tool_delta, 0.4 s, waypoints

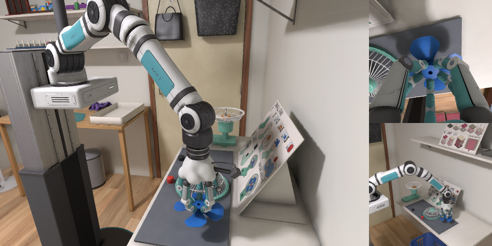R 26 424 529, 1 100 0, -98 0 -20, 29, tips 0 -21 146, 21 -7 146, 13 18 146, -14 19 146, -22 -7 146. Base. Camera 1405, -1 33 94, 100 3 0

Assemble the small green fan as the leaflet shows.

R380436438499500476485t500509495i485505493m491487493r509489493l514504493
